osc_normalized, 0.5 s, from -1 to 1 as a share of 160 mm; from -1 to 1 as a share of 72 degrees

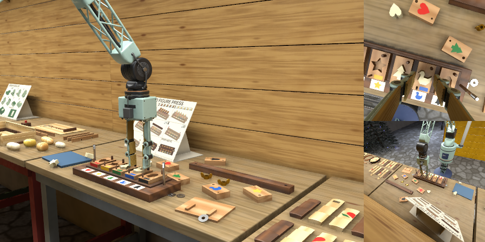R 830 -84 934, 0 0 -100, 14 -99 0, 55. Base. Camera -4 -1063 1306, 73 66 -17, 67 -74 -1

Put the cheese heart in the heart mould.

[0.509, 0.425, 0.136, 0.000, -0.002, -0.168, 0.38, 0.000, 0.000, 0.000]
